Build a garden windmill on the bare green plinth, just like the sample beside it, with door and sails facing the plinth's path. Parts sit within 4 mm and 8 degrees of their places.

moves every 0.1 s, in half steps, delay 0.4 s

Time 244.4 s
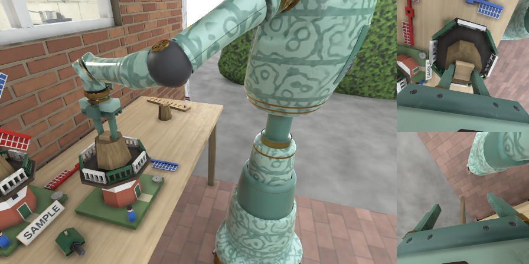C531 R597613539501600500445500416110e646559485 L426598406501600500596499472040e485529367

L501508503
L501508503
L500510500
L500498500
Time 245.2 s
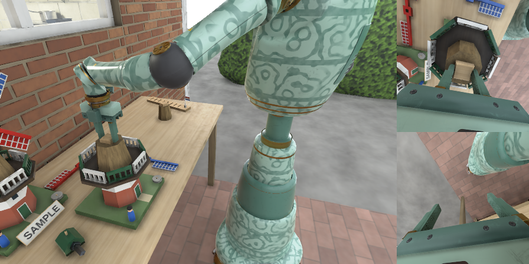C531 R598613539501600500445500416110e646559485 L426600405500600500596499472040e485530368

hold
L499500502500500500518
hold
hold
L502500501
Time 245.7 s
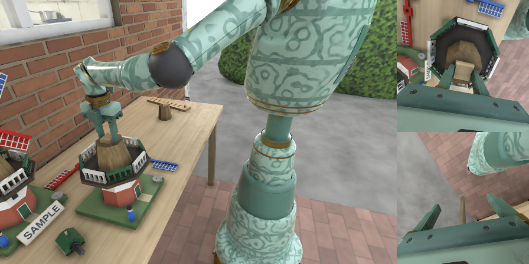C531 R597613539501600500445500416110e646559485 L426600405500600500596499472040e485530368

hold
hold
hold
hold
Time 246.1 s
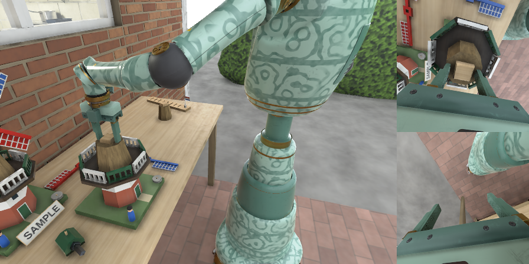C531 R597613539501600500445500416110e646559485 L426600406501600500596499472058e485530368

L500482500
L502464501
L504442506504496499500
L509430516509494499505
L523450537511494498500
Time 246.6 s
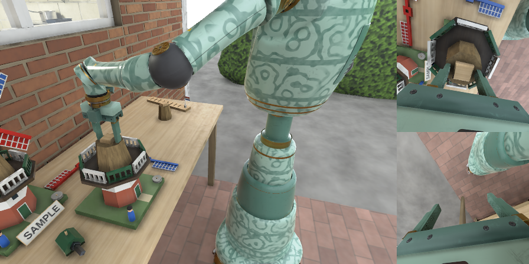C531 R597613539501600500445500416110e646559485 L427600406501600499596499472058e485530368

L535484560511494498500
L541524573514494496500
L542552575514492496506
L541566573514492496500
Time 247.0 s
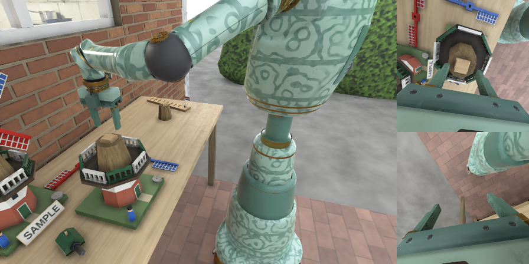C531 R597613539501600500445500416110e646559485 L428588408500600504597501475063e485525364

L540572570514492496503
L537578565513492498500
L532576555513494498500
L523564537511494498500
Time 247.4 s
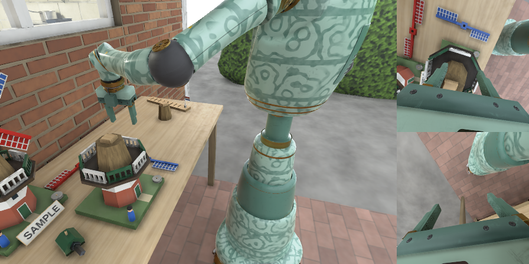C531 R597613539501600500445500416110e646559485 L437594424502599513598501480069e486528366

L511548518509496499500
L504526508
hold
hold
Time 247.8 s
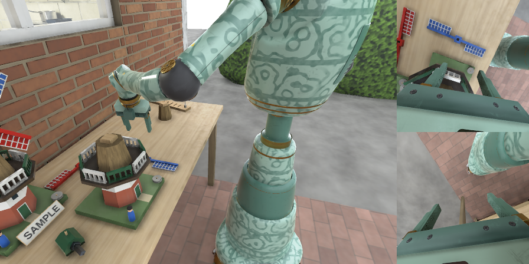C531 R597613539501600500445500416110e646559485 L444611437504597523599499485072e489539372

hold
hold
L499500497
hold
hold
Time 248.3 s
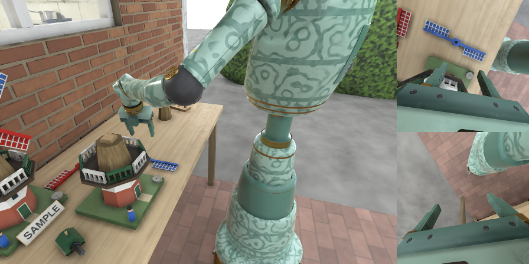C531 R597613539501600500445500416110e646559485 L445616439504597526599500487072e491543375

hold
B501500497
B504500490
B509501479
L497500501 B513501467
B517501455
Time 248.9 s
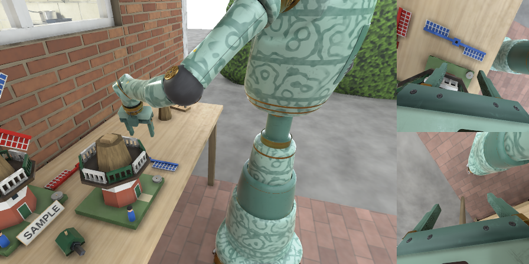C531 R597613539501600500445500416110e646559485 L445616438504597526599500487072e491543375

B521501446
B524500439
B527500431
B528501427
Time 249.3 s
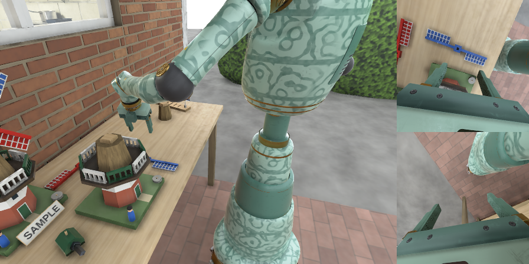C531 R600613539501600500440501420110e645559483 L441616448505597526598500480072e484543382

B530501424
B531500422
B530500422
B530501424
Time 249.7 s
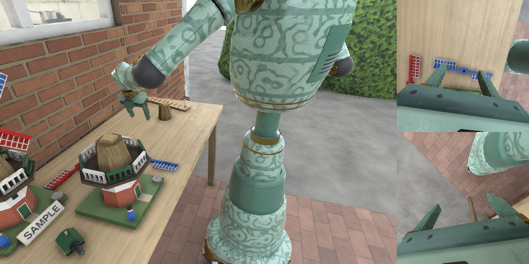C531 R607613540501600500426500432110e641559476 L434616480510597524593500463072e464543407

B528501430
B525500436
B523500442
B519501451
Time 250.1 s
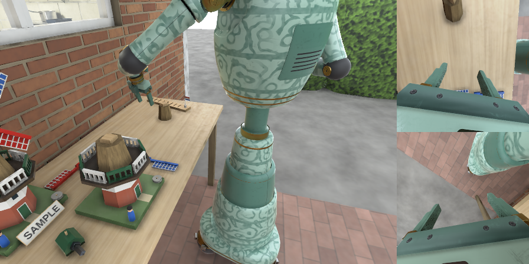C531 R615613540501600500413501451110e634559469 L434616521515597521582500442072e446543443

B515501462
B511501473
B506500484
hold
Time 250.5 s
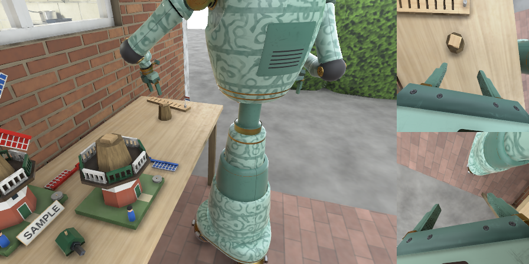C531 R623613538501600500405500469110e627559465 L441616555519597518569500427072e437543477

hold
hold
hold
hold
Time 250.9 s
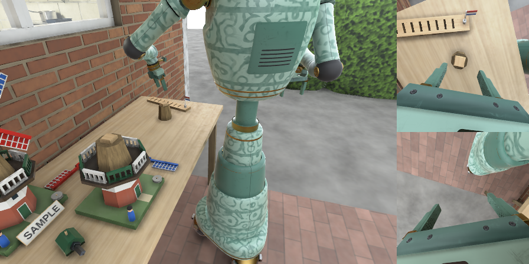C531 R626613537501600500402500478110e624559464 L446616570521597516562500422072e436543492

hold
hold
L497514501
L495530503500498500500
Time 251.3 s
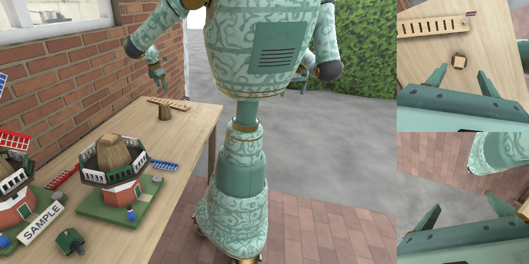C531 R626613536501600500402500478110e624559464 L447616570521597516562500421072e436543492

L494546504
L496556505500498500500
L498560506499496502500
L501560504499496502500
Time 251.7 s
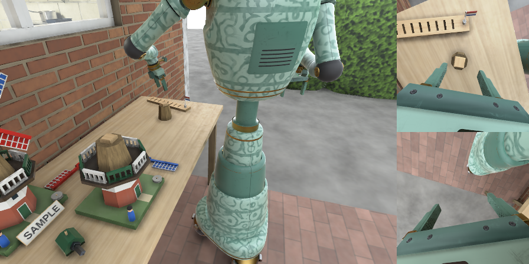C531 R626613536501600500402500478110e624559464 L446617570520597516562500421072e436543492

L503560505
L504558506500496500500
L503546503
L504532501
